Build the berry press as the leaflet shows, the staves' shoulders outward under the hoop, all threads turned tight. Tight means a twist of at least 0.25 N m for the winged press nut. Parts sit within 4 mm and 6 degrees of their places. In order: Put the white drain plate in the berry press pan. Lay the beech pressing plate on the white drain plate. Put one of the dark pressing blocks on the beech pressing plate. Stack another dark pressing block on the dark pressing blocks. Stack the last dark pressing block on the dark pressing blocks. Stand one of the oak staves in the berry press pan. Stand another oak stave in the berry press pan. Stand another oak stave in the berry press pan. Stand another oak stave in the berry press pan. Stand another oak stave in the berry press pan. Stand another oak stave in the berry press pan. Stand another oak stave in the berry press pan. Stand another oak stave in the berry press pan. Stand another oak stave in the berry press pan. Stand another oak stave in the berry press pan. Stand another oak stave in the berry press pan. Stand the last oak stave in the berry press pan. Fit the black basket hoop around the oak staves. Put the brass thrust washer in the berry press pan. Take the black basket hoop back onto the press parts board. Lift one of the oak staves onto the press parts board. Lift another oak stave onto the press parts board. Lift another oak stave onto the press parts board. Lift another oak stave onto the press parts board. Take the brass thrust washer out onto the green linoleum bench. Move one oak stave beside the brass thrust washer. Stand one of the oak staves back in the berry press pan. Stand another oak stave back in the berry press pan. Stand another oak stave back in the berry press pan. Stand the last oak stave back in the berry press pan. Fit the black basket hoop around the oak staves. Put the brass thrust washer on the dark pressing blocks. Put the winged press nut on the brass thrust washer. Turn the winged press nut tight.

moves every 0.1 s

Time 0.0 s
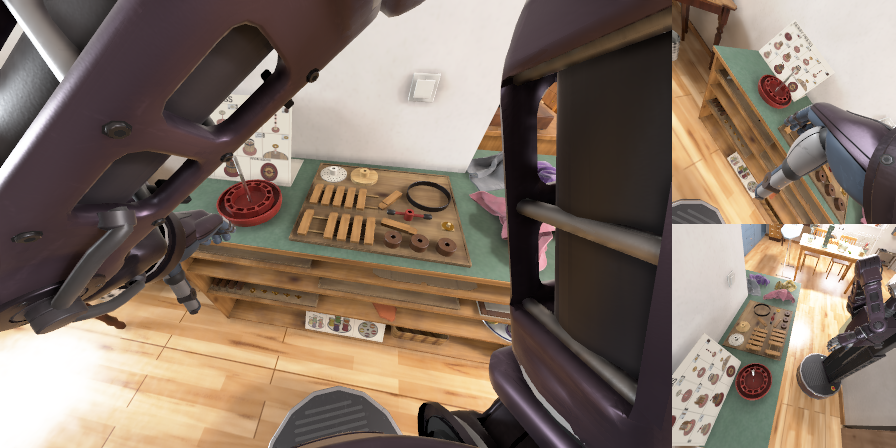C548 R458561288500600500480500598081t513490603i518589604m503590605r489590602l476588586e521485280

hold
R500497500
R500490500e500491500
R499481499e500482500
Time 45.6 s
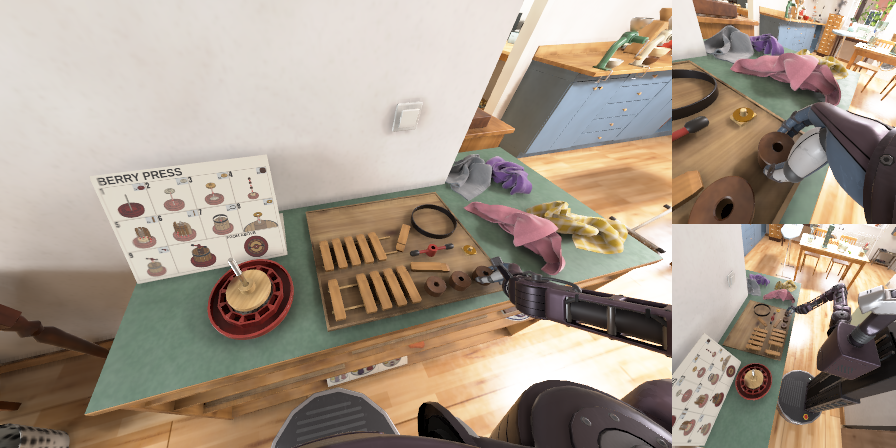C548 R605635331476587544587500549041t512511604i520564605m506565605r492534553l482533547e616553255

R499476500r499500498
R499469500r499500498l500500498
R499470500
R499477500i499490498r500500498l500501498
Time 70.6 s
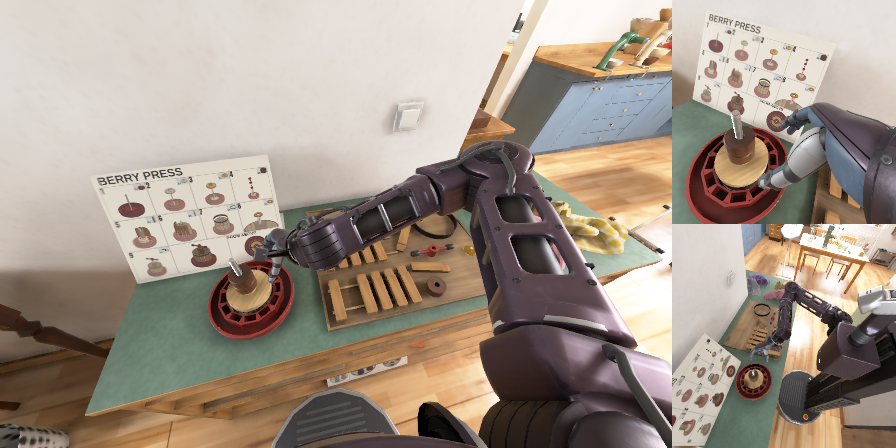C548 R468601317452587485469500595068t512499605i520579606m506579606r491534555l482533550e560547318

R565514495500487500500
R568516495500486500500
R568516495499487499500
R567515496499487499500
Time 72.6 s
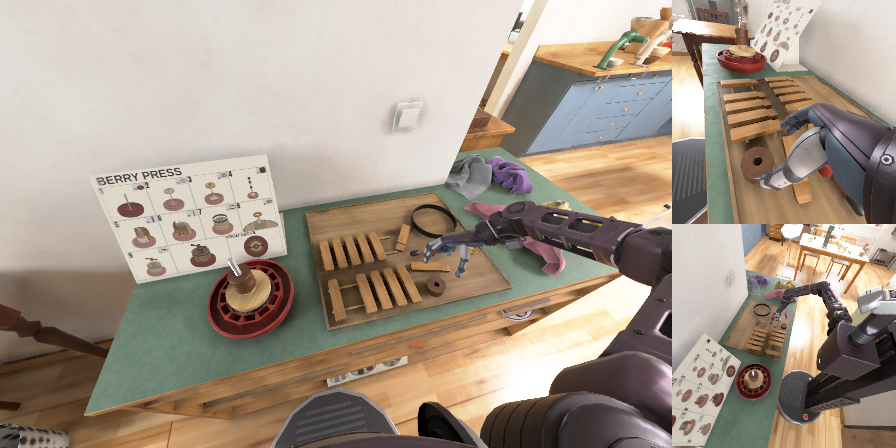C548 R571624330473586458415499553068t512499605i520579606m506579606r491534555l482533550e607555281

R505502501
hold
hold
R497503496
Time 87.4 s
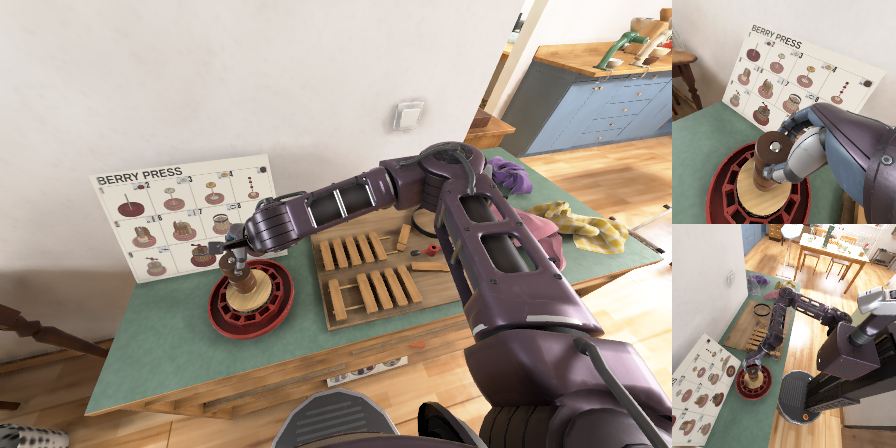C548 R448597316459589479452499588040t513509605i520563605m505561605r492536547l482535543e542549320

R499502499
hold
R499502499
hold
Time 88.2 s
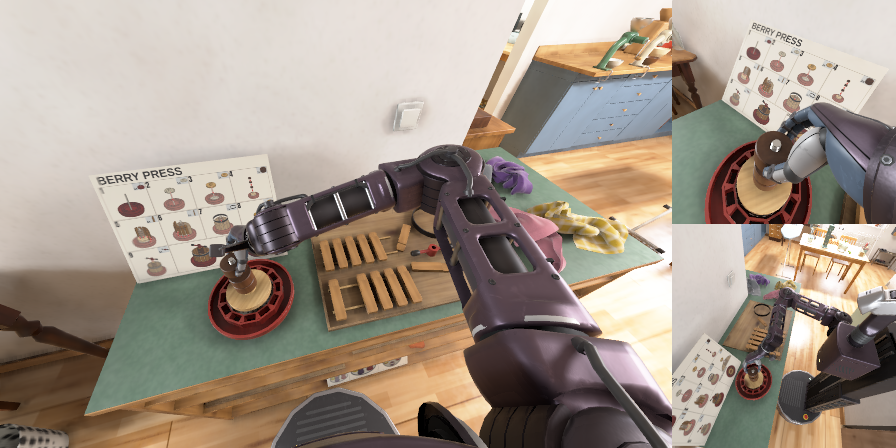C548 R448598316459589479452499588040t513509605i520563605m505561605r492536547l482535543e542550320

hold
R499502499
hold
R499502499
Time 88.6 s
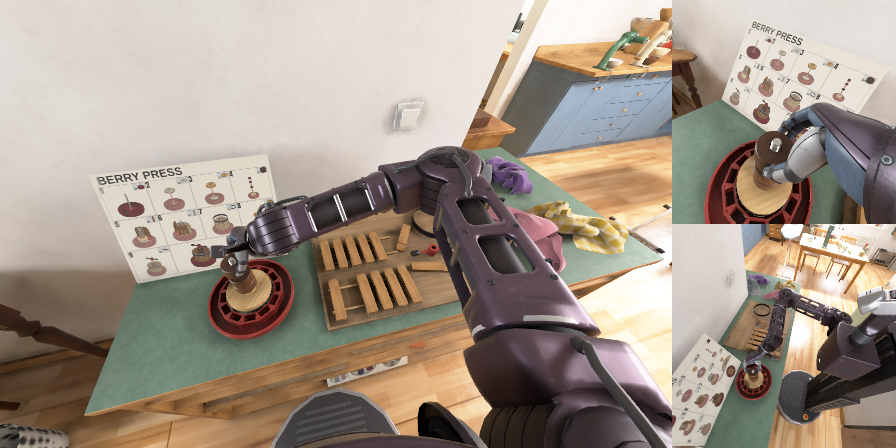C548 R448599316459589479452499588040t513509605i520563605m505561605r492536547l482535543e542550320

R499502499
R499502499
R499502499
hold
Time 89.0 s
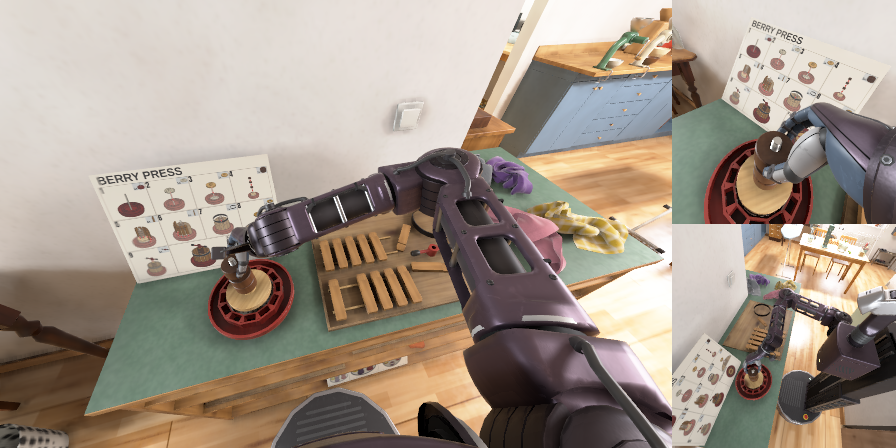C548 R448600316459589479452499588040t513509605i520563605m505561605r492536547l482535543e542551320

R499502499
Rt503520497
R499502499
hold
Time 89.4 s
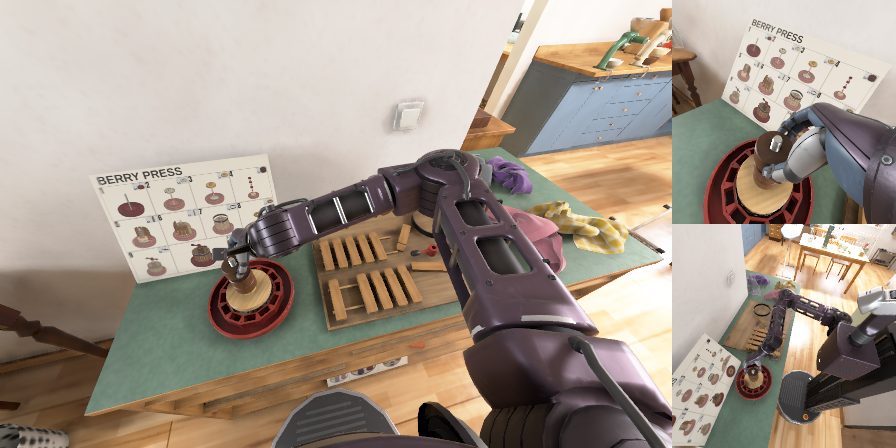C548 R448601316459589479452499588040t513509605i520563605m505560605r492536547l482535543e542551320

R499502499
R498502499
hold
R499502499
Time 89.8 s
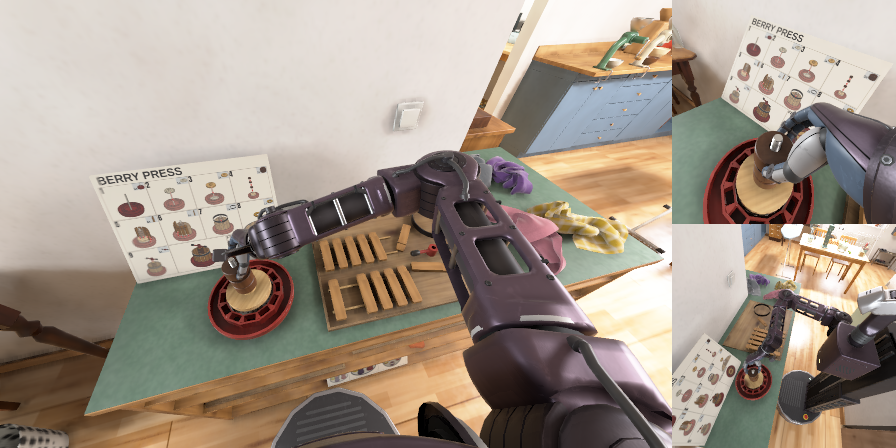C548 R448601316459589479452499588040t514509605i520563605m505560605r492536547l482535543e542552320

hold
hold
Rt500520497i498491499
R499501499
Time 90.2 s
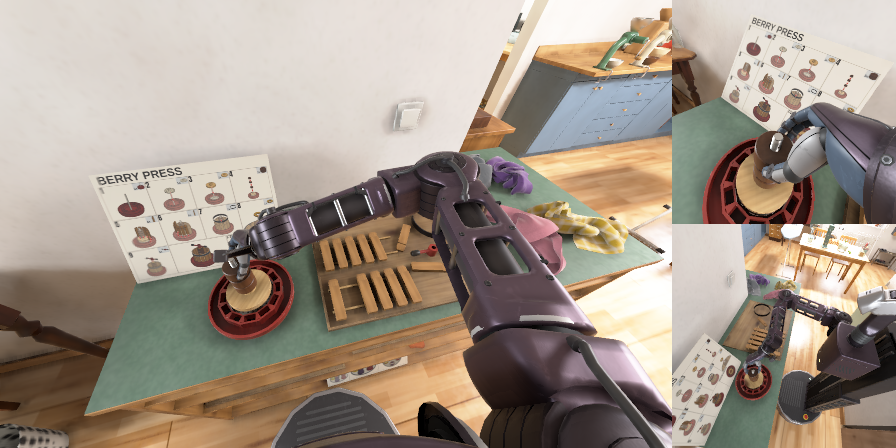C548 R448602316459589479452499588040t514509605i520563606m505560605r492536547l482535543e542552320

hold
R499502499
hold
R499502499
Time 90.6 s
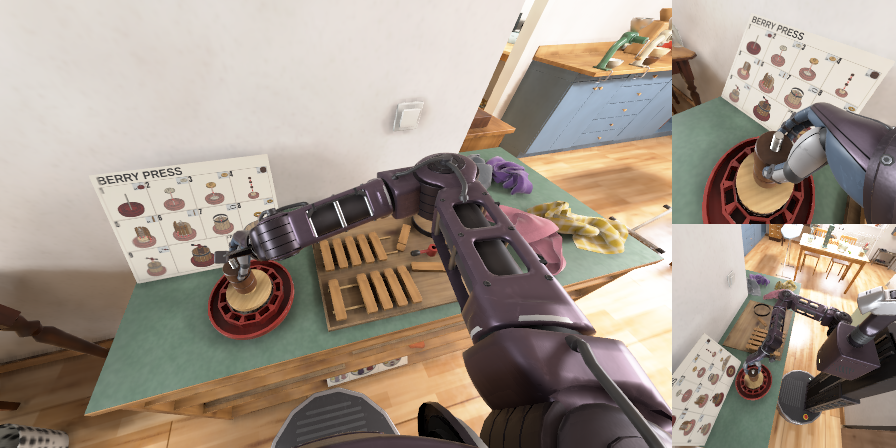C548 R448602316459589479452499588040t513509605i520563606m505560605r492536547l482535543e542553320

hold
R499502499
hold
R499502499
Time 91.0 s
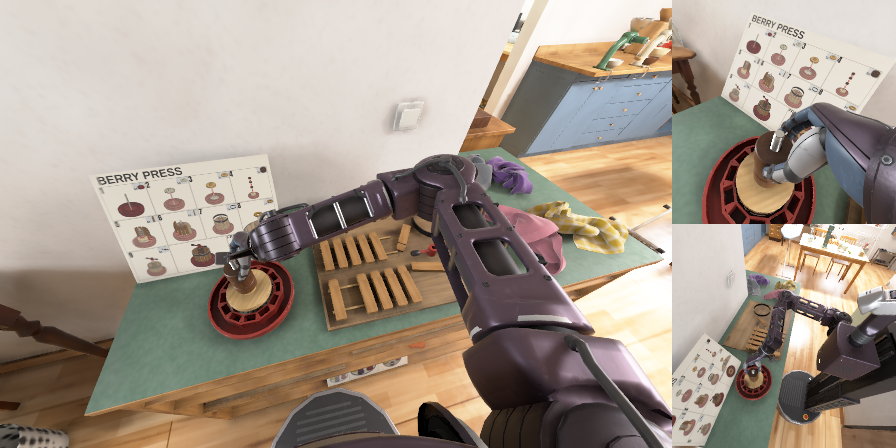C548 R448603316459589479452499588040t513509605i520563606m505560605r492536547l482535543e542554320

hold
R499502499
hold
R499502499
hold
R499501499
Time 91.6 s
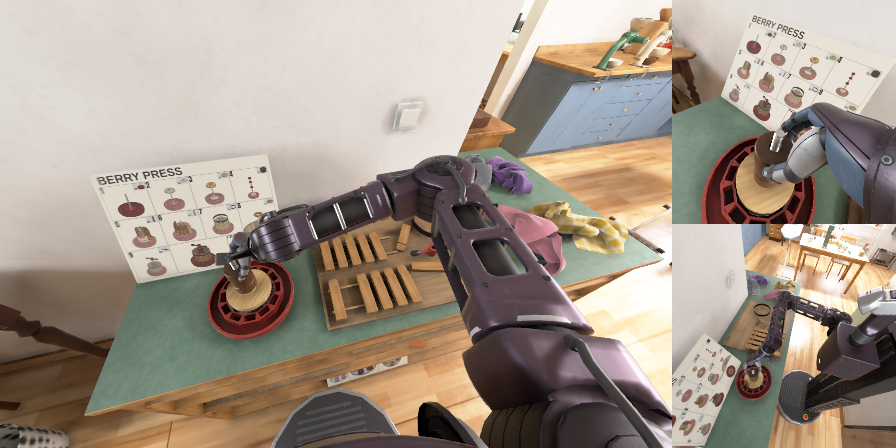C548 R448603316459589479452498588040t513509605i520563606m505560605r492536547l482535543e542554320

R499500499
R499500498
R498499499
R498498500
R499499500
R499500500
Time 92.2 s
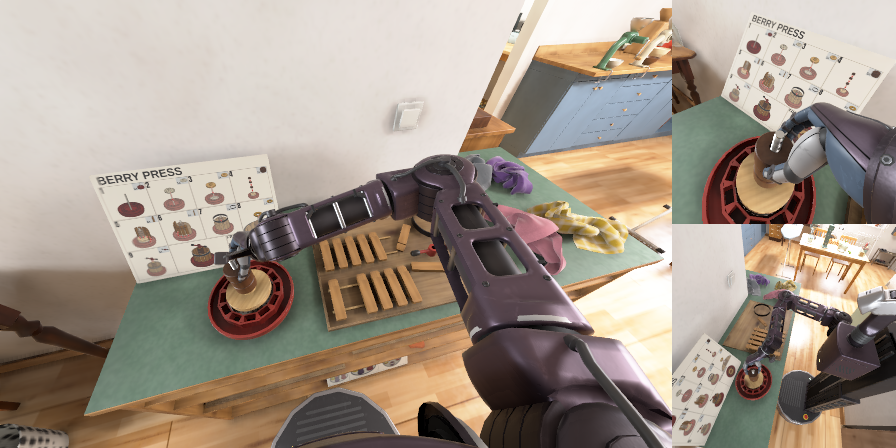C548 R447603316459589479452499588040t512509605i520563606m505560605r492536547l482535543e542554320

R499502499
hold
R499502499
R499503499
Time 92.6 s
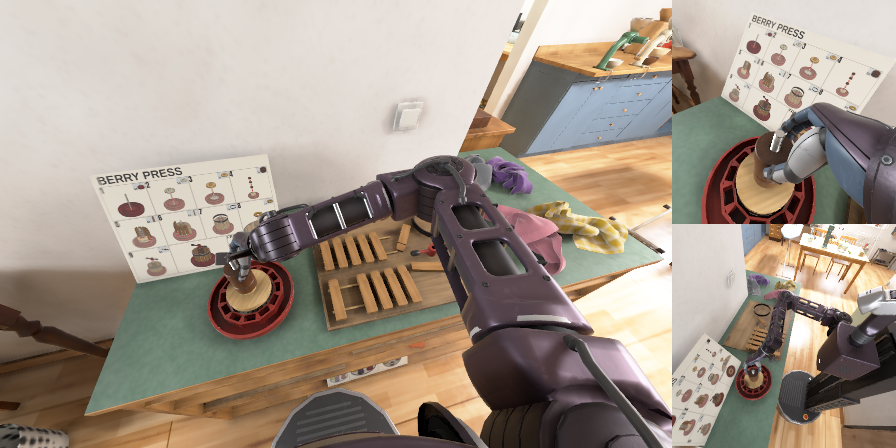C548 R447603316459589479452499588040t512509605i520563606m505560605r492536547l482535543e542554320

hold
hold
R500502500
R500501499
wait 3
R500502499
R500501499
R500500498
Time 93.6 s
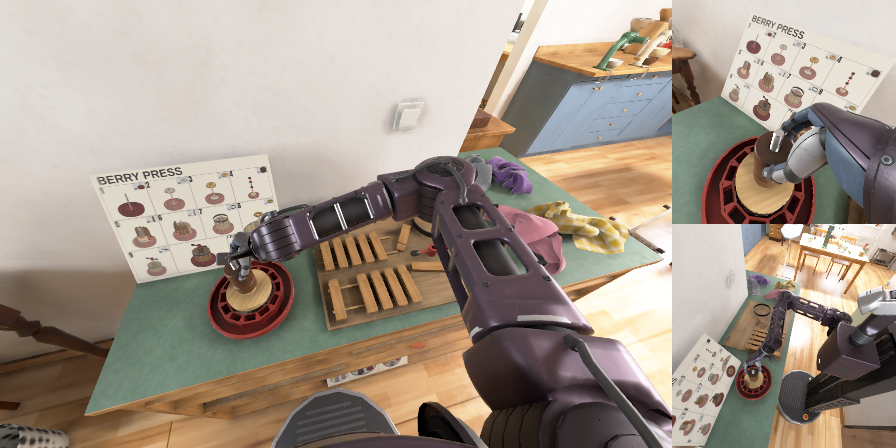C548 R448603316459589479452498588040t513509605i520563606m506560605r492536547l482535543e542554320

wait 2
R500502499
hold
R500503499
R499502499
R498501498
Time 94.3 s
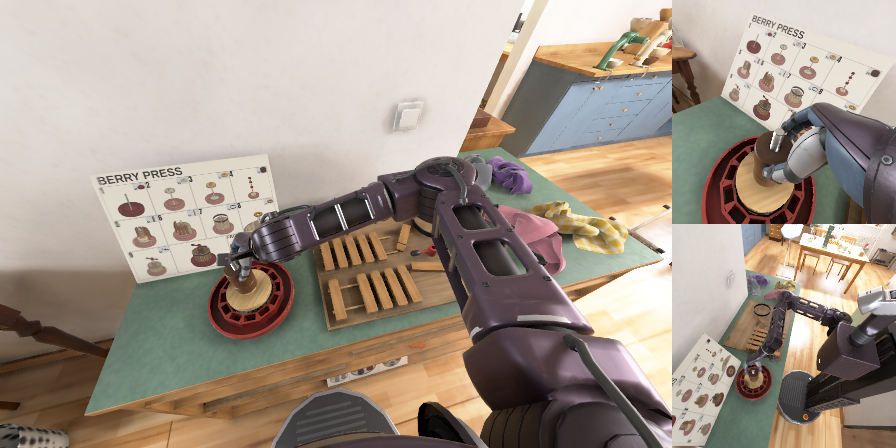C548 R448604316459589479452498588040t513509605i520563606m506560605r492536547l482535543e542554320

R499501498
hold
Rt500521497i499492498m499491497
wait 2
R498500499
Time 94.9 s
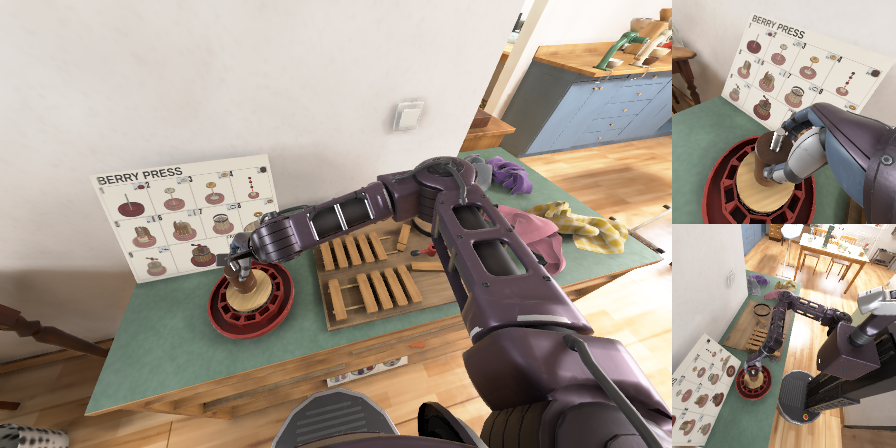C548 R448603316459589479452498588040t512509605i520563605m505560605r492536547l482535543e542554320

R497499499
hold
R497499499
R497498500
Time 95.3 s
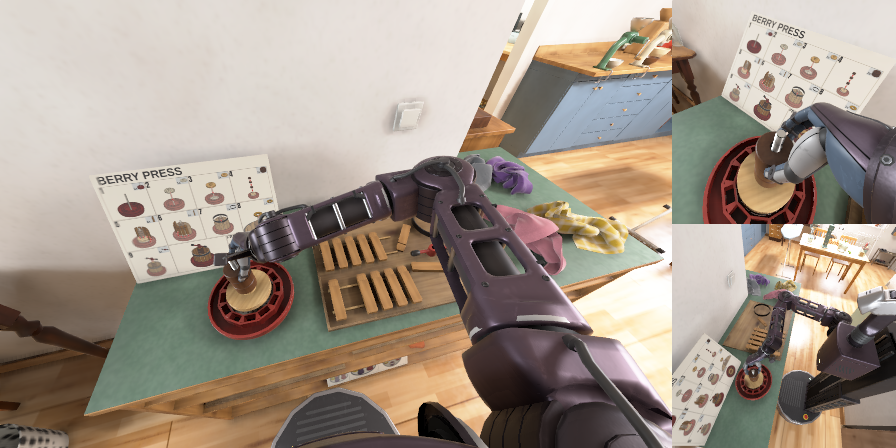C548 R447603316459589479452499588040t511509604i520563605m504560605r492536547l482535543e542554320

hold
R499500499
hold
R499502499t504520497m501490497
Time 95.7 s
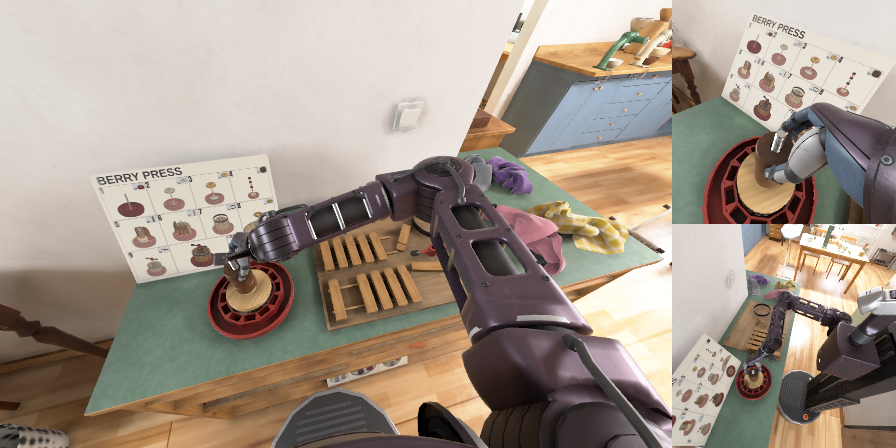C548 R447603316459589479452499588040t511509604i520563605m504560605r492536547l482535543e542554320

R499502499
R499503499
hold
R497501499
R497500500
R499500500
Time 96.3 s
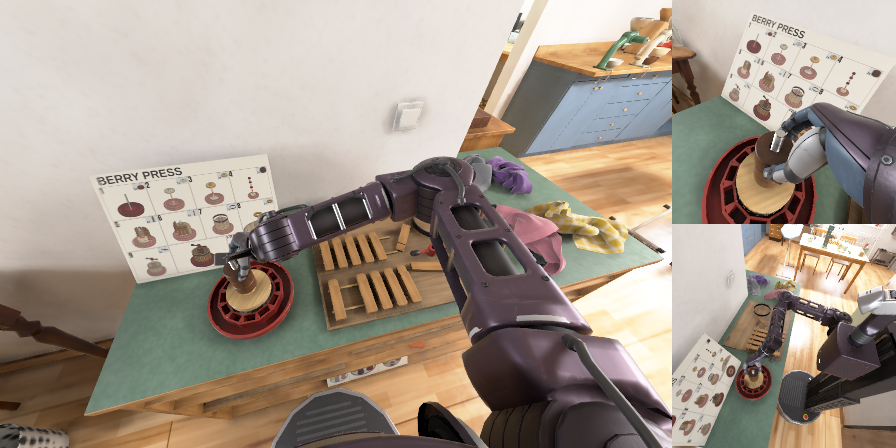C548 R447604316459589479452499588040t512509604i520563605m505560605r492536547l482535543e541554320

R499501500
hold
R499502499
hold
R499501500
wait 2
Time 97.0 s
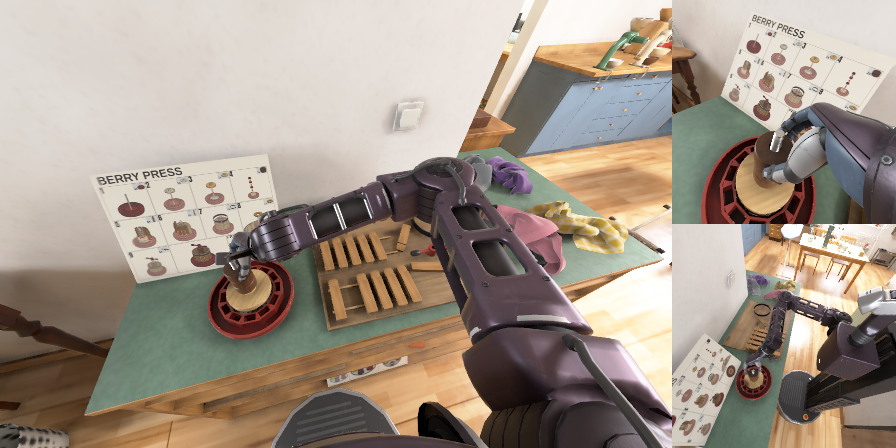C548 R447604317459589479452499588040t513508605i520563605m505560604r492536547l482535543e542555321

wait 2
R499502500
hold
R500501501
R500500500
hold
R499501500
R499502499
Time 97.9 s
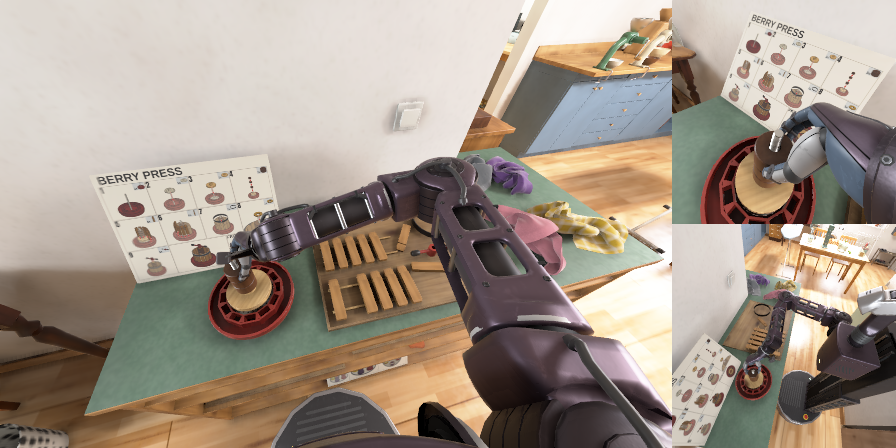C548 R448604317459589479452499588040t513508605i520563605m505560605r492536547l482535543e542555320

hold
R499503500
hold
R499502500t500520497m500491498
hold
R499501500
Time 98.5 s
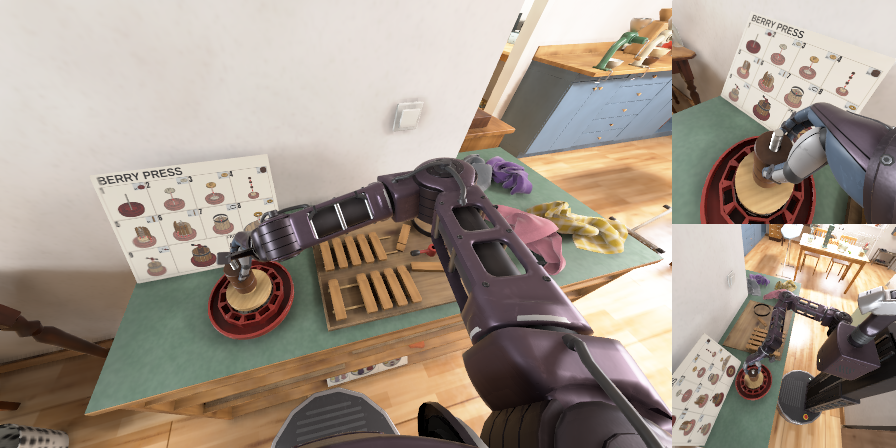C548 R448604317459589479452499588040t513508605i520563605m506560605r492536547l482535543e542555321

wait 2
R499502499
R496502498
R496501499
R497499501
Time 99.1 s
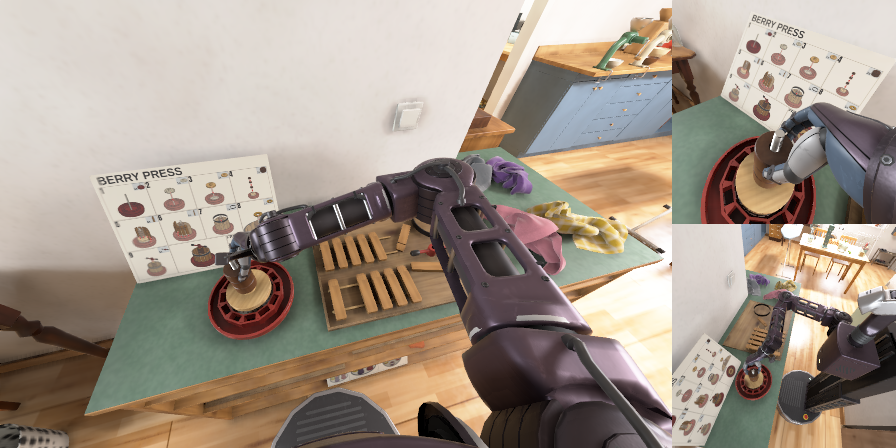C548 R447604317459589479452499588040t512508604i520562605m505560605r492536547l482535543e542555321

R499500500
hold
R500501499
R500502499
Rt501522497i499493499
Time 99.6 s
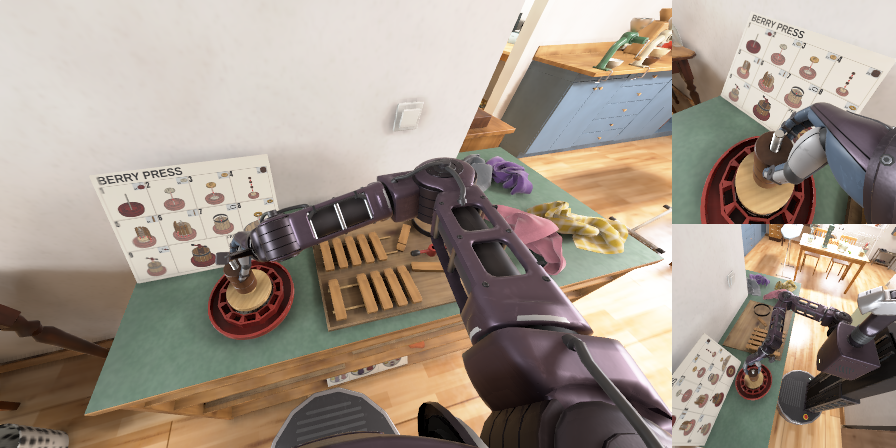C548 R448604317459589479452499588040t512508604i520562605m506560605r492536547l482535543e542555320

R499502499
R499501500
R499500501
hold
R500499500t501520497m499491497
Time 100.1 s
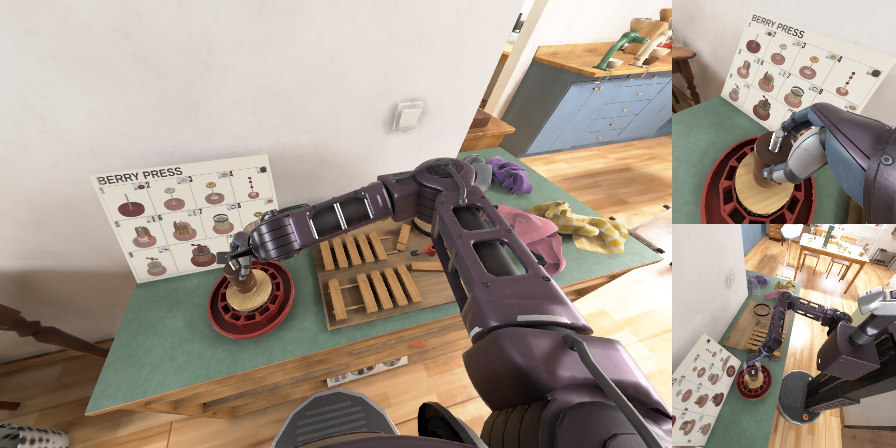C548 R448603317459589479452499588040t512508604i520563605m506560605r492536547l482535543e542555321

hold
R499500500
R499501500
hold
R499502499
R500502500
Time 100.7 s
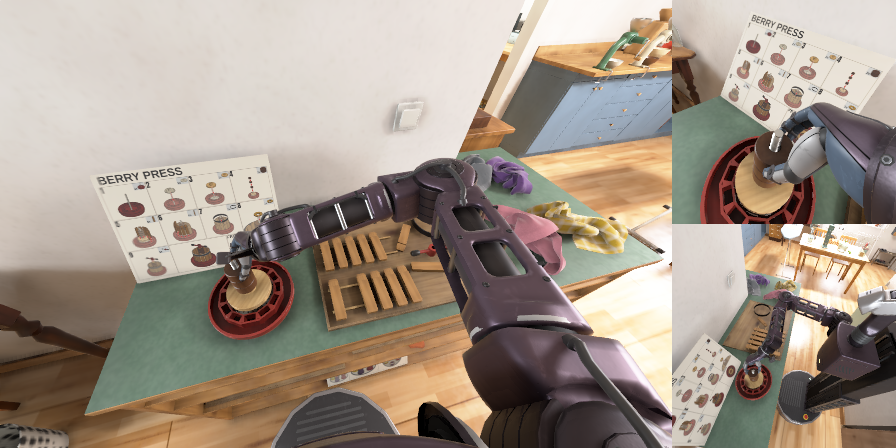C548 R448604317459589479452499588040t512509604i520563605m505560605r492536547l482535543e542555321

R500502501
R500501500
R500500499
hold
hold
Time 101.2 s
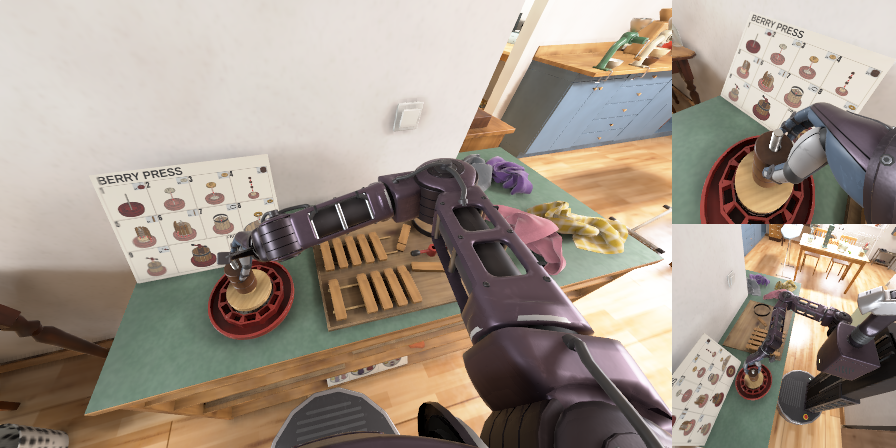C548 R448604317459589479452499588040t513509604i520563605m505560605r492536547l482535543e543555320

R500501499
R500502499
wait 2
R501500498
hold
R500500498
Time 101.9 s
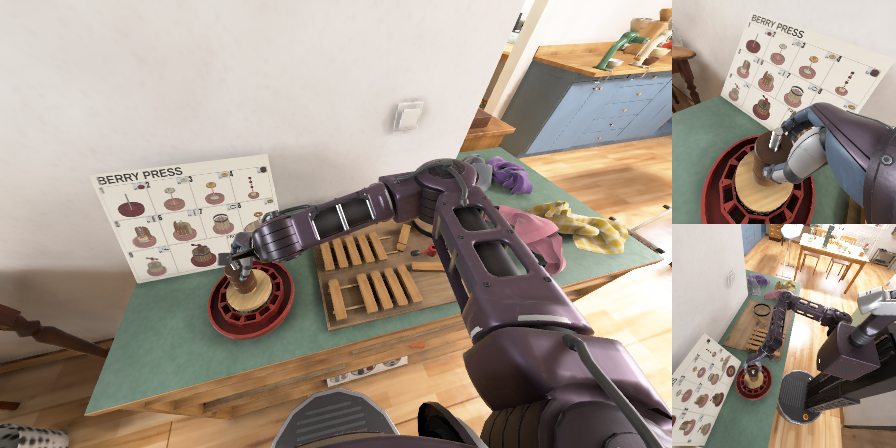C548 R448604316459589479452499588040t513509604i520563606m505560605r492536547l482535543e543555320

R500498497
R500499498t499520497i499491498
R499500499
R499501499
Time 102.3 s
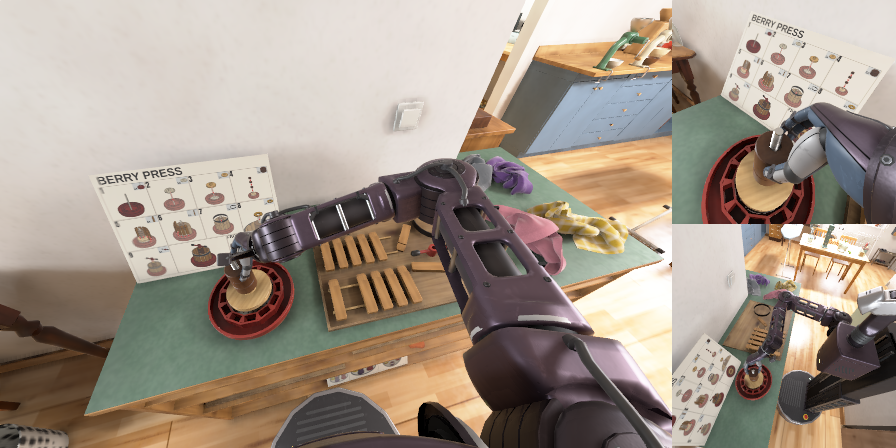C548 R448603316459589479452499588040t512510604i521563605m505560605r492536547l482535543e543555320

hold
R500502499
R499502499
R499501498
R498499497
R498500497
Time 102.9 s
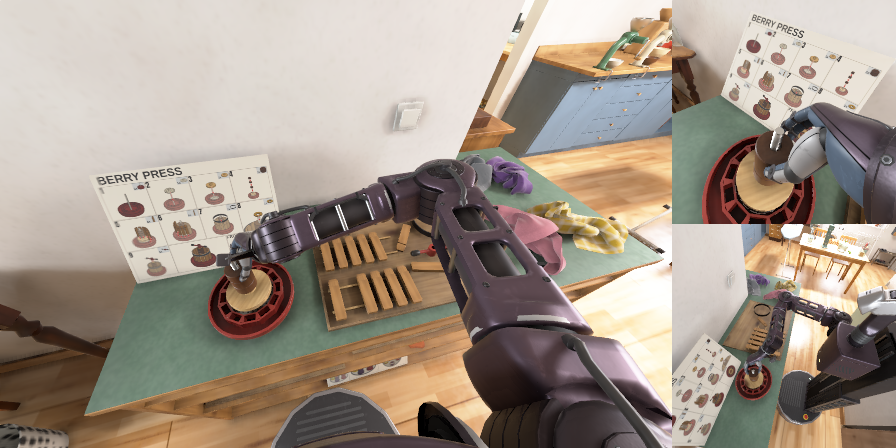C548 R448603316459589479452499588040t511510604i521563605m505561605r492536547l482535543e543555320

R498499497
R497498497
R498499497t502519497i498490498m501489496
R500500498
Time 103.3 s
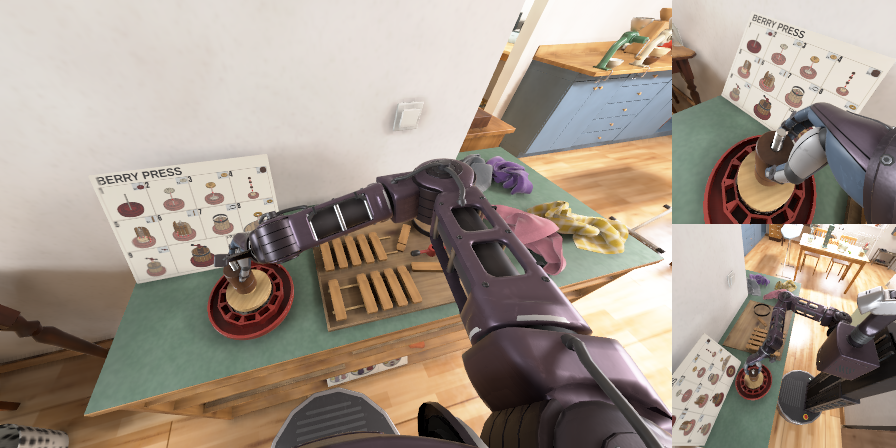C548 R448603315459589479452499588040t510510604i521564605m505561605r492536547l482535543e542555320

R500501499
R500502499
hold
R499502498
hold
R497501497
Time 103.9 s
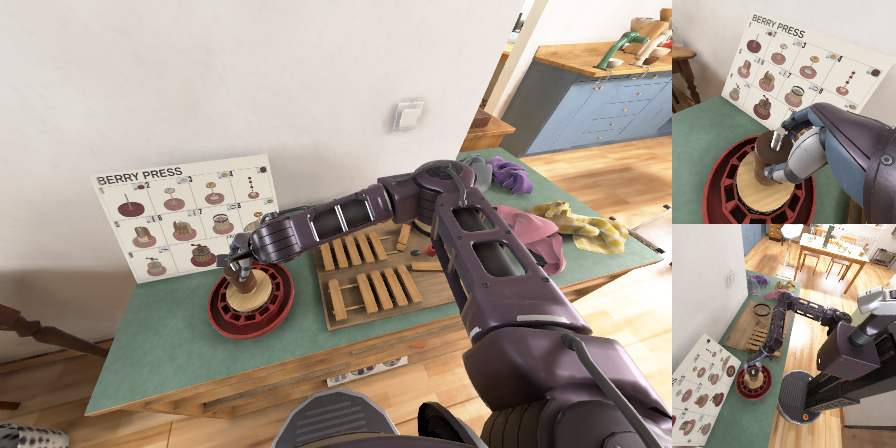C548 R448604316459589479452499588040t512510604i521564605m505561605r492536547l482535543e543556320

R498500498t502519497
R499500499
R499501499
hold
R499502499
R498501499
R497500499
hold
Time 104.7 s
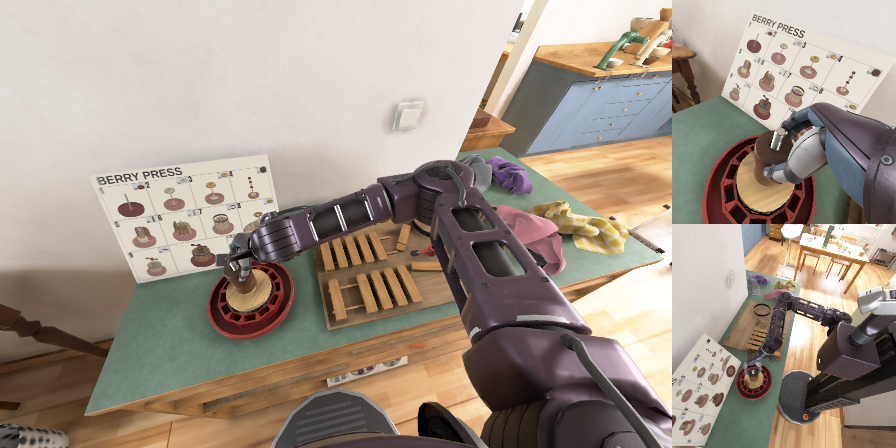C548 R448604316459589479452499588040t512509604i521563605m505560605r492536547l482535543e542556320

R498500499
R498501499
hold
R499502499
R498502498
R496500499
R497500500t503520498
R498501500
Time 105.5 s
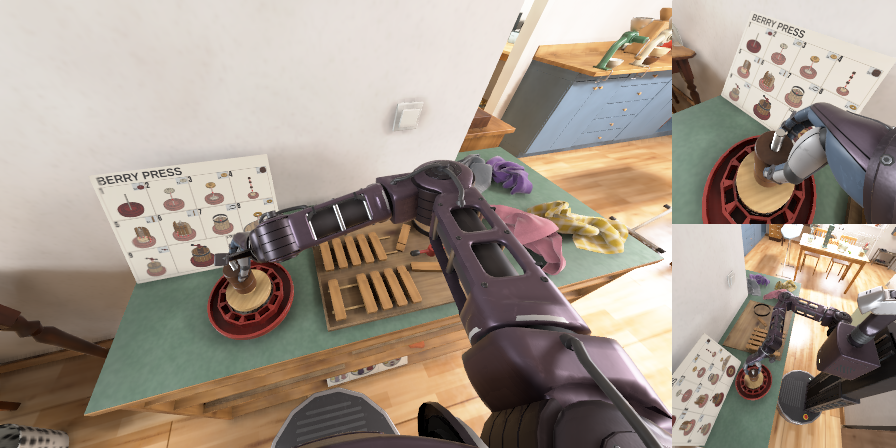C548 R447604316459589479452499588040t512509604i520563605m505560605r492536547l482535543e542556320

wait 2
R499502499
R498501499
R497500499
hold
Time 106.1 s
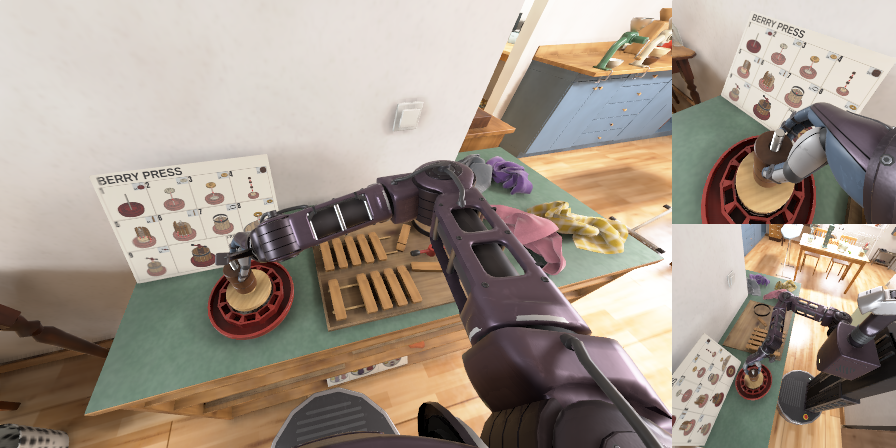C548 R447604316460589479452499588040t513508605i520562605m505560604r492536547l482535543e542556320

R498500499
R499501499
hold
R498502499
Rt501521497i498492499m500491497
R496500500
R498500500
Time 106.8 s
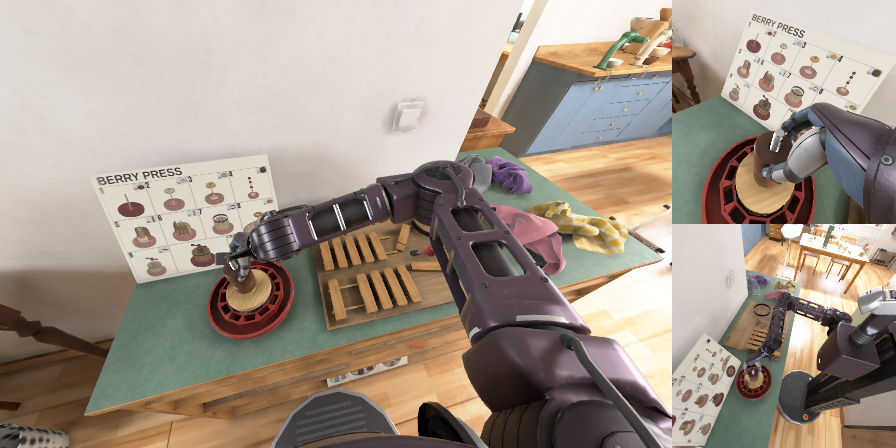C548 R447604317460589479452499588040t513508605i520562605m505559604r492536547l482535543e542556320

R499500499
R499501499
hold
hold
R499498499
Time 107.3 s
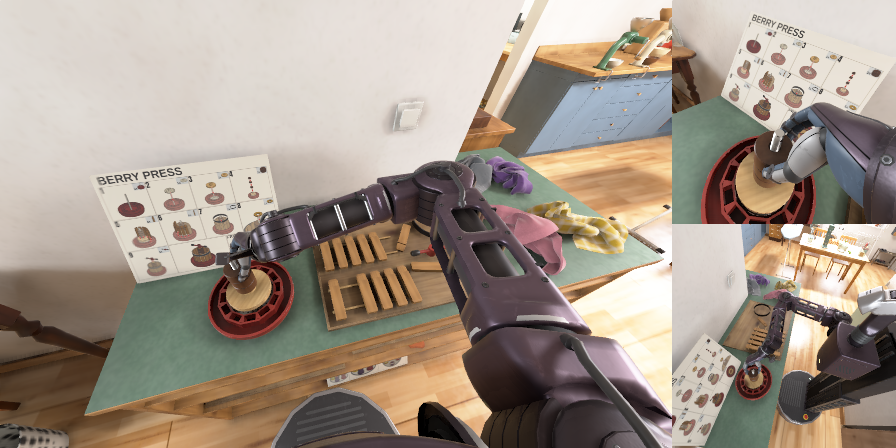C548 R448604316459589479452499588040t513508605i520563605m505560605r492536547l482535543e542556320

R499496499
R499495500
Rt500521497
R499500499
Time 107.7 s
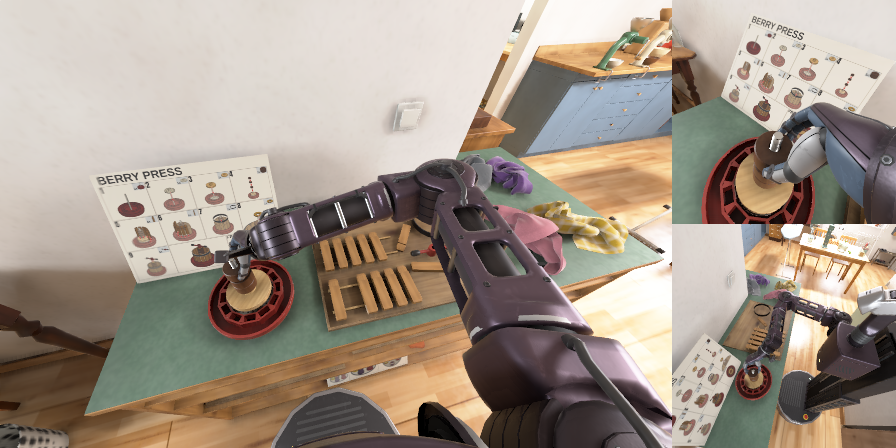C548 R448602316459589479452499588040t513508605i520563605m505560605r492536547l482535543e543555320

R499502499
hold
R499501499t501516498i499494499m500493498
Rt500505500i500498500m500498500
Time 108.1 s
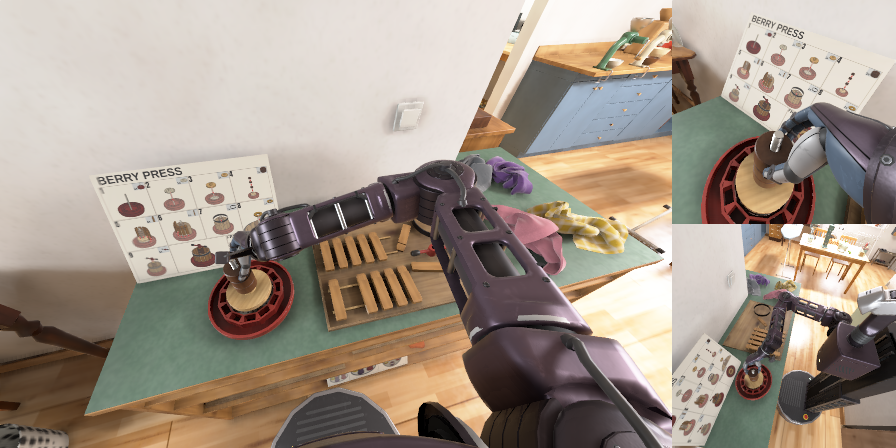C548 R448603316459589479452499588040t512508605i520563605m505560605r492536547l482535543e543556320

Rt500499500i500501500m500501500
Rt500497500i500503500m500503500
Rt500495500i500505500m500505500
R499500499t501490500i500513500m500516500r500499504l500500501
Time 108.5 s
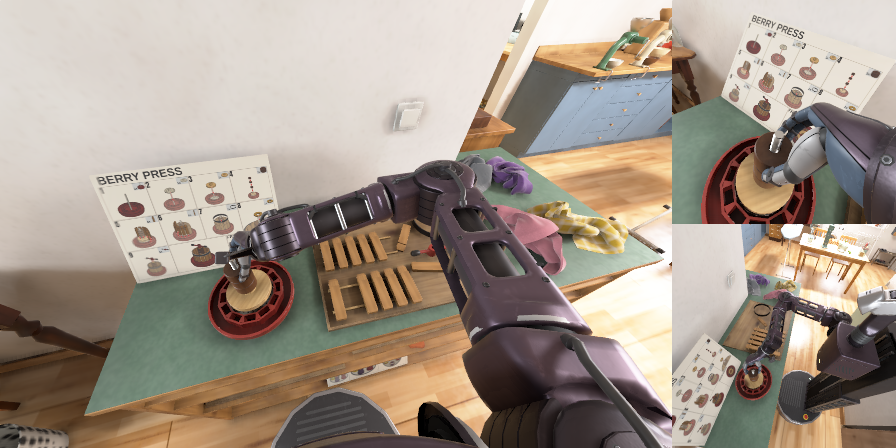C548 R448603316459589479452499588049t512504605i520567606m505564605r492536547l482535543e543556320

Rt501494500i500511500m500513500r500499503l500498505
Rt501500500i500506500r500498506
Rt500503500r500500503l500500502
Rr500500503l501500501
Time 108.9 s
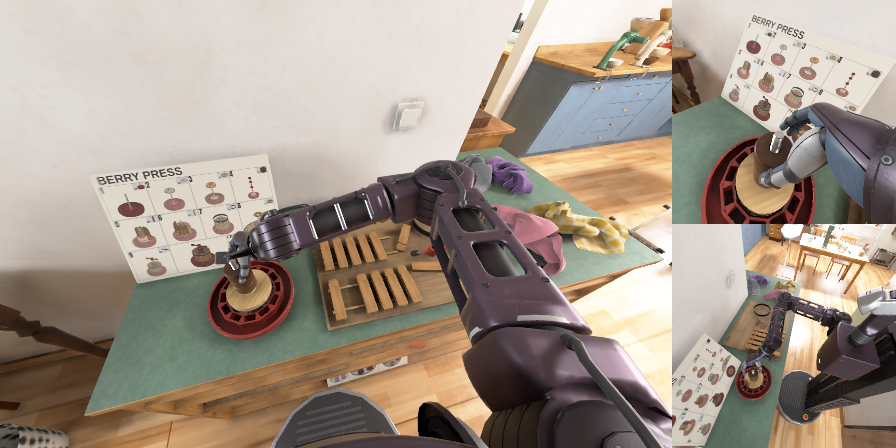C548 R448603316459589479452499588062t513501605i520576606m505576605r492535553l482533547e543556320

Rr500500502l501500501
hold
Rr500500502l500500501
Rr500500501l500500502
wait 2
R501496500
R504490502
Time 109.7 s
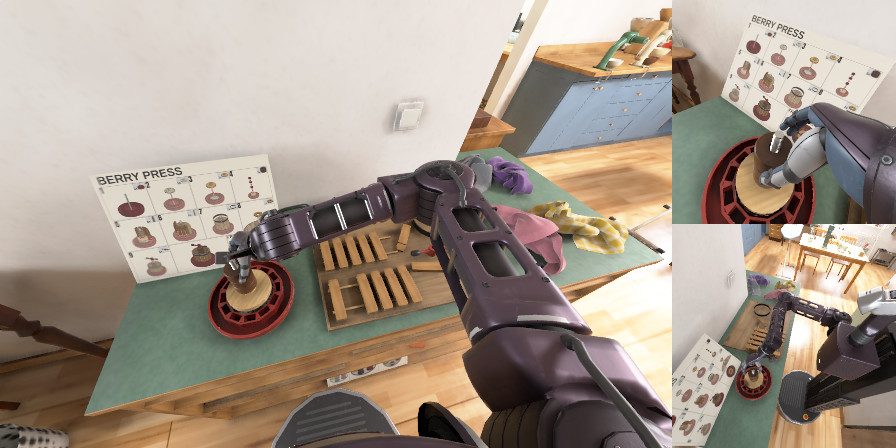C548 R448603316459589479452499588062t513502605i520576606m505576605r492534555l482533550e543556320

R509482504
R514474506
R515472507
R513476506e517480498
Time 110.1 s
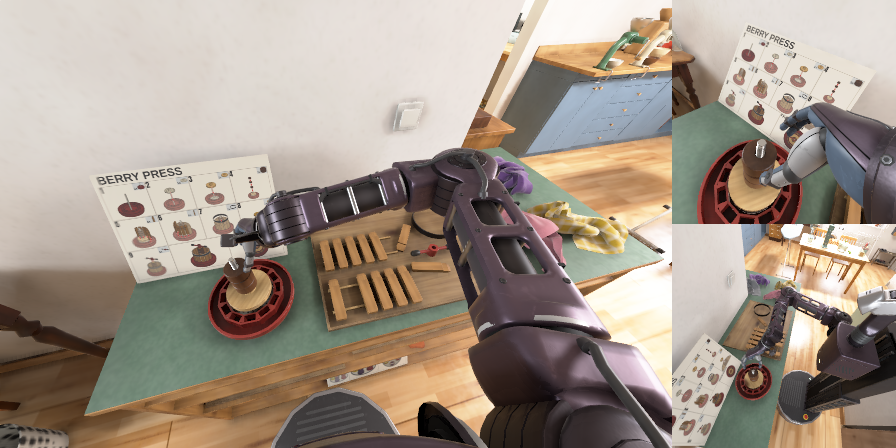C548 R452594319459589479452499588062t513502605i520576606m505576605r492534555l482533550e548550320

R508485504e510485498
R503493501
hold
hold
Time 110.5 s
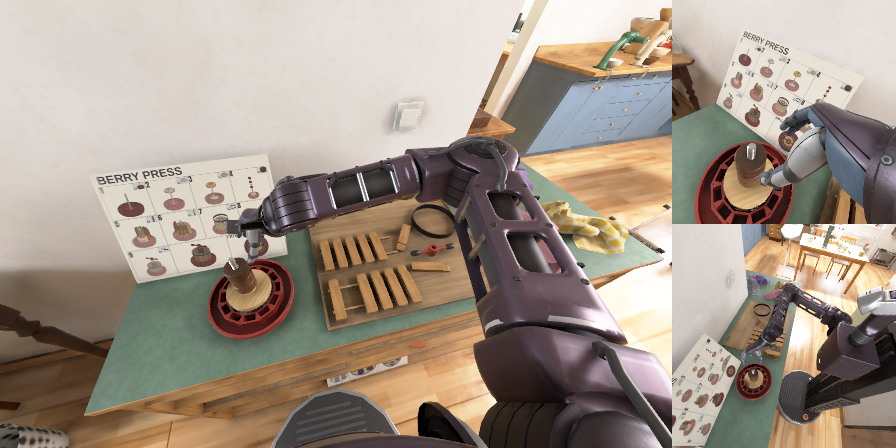C548 R455590320459589479452499588062t513502605i520576606m505576605r492534555l482533550e551546319

hold
Rt500501500
Rt500499500i499502500m500496499
Rt500495500i497506500m499479492
Rt500491499i495510499m499467477
Rt500490499i495510498m500469464
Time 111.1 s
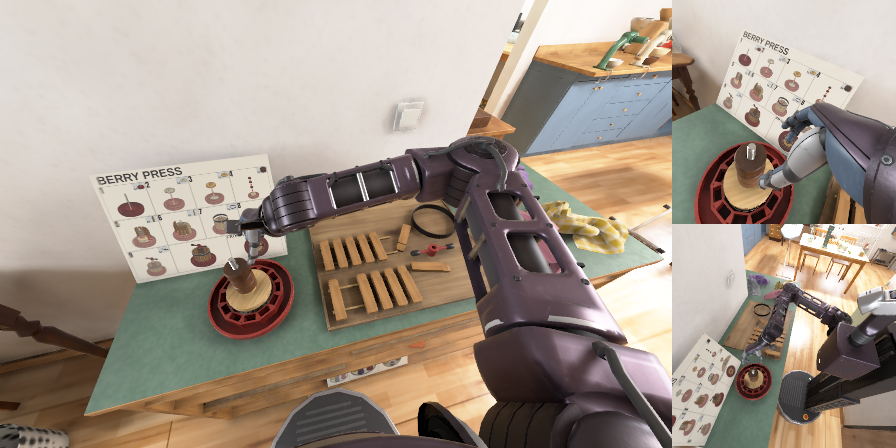C548 R455590320459589479452499588059t513497605i517583606m504554595r492534555l482533550e551546320

Rt500492499i496506498m501482471
hold
Rm500498494
Rm500500495
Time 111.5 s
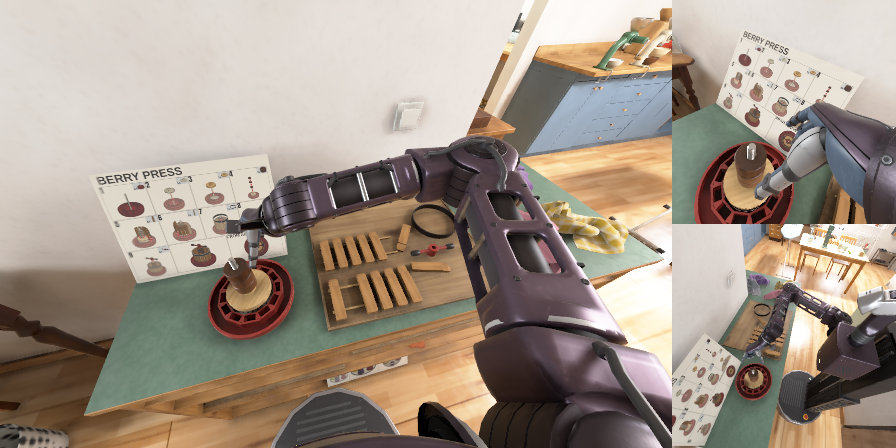C548 R455590320459589479452499588060t513489603i513589604m505536566r492534555l482533550e551546319

hold
hold
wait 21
R500500499500499500500t500502501i500499501
R506502502501498499500t500517501i500483501
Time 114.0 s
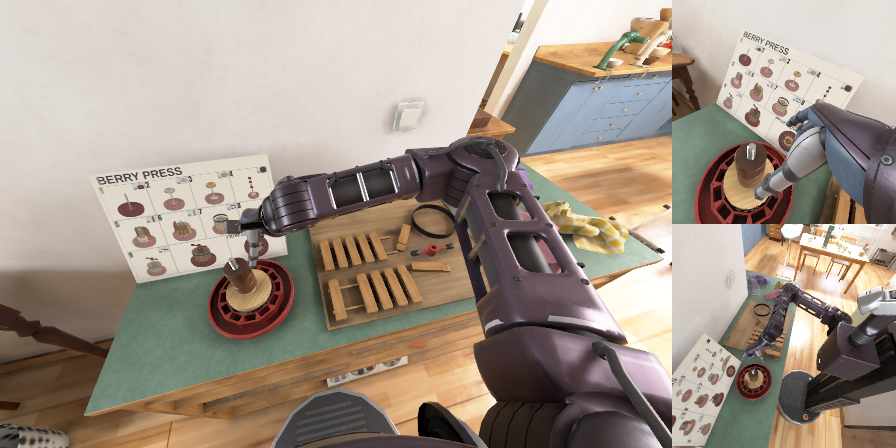C548 R455590320459589479452499588061t513490603i513589604m505537563r492534555l482533550e551546319

R514505505502497497500t500516501
R526510509503495495500t500510500
R537514513504492494500t500504500i499489500
R548518518505490492500t500507499i499494501e541497488
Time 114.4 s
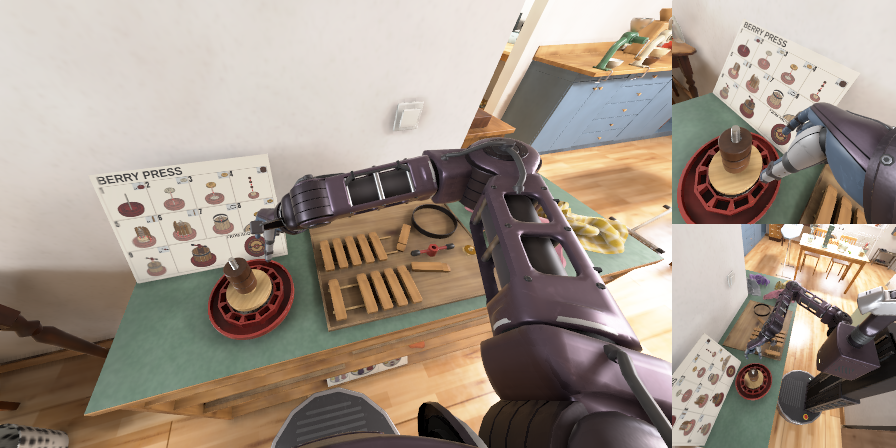C548 R464594324465592480446498584036t513505606i513570605m505537563r492534555l482533550e559546318

R556521521506488490500t500502498i500495500e545494484
R560523522507488490500t500507499i500497500e545494481
R561524522508487490500t500498500i500496500
R560523522508487491500t500505500i501491499m500500499r500500499l500500499
